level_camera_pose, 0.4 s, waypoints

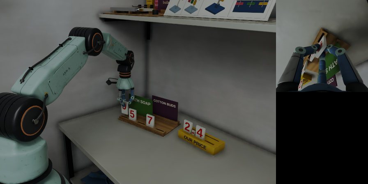R -66 506 1213, 0 100 0, 63 0 78, 3, tips 0 -14 147, 6 5 145, -5 5 146. Base. Camera 1451, 0 34 94, 100 0 0
R483626553500600500563500578003t500500500i500500500m500500500 B500500500

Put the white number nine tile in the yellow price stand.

R485609552500600500563500577004t500517491i482488487m517488487
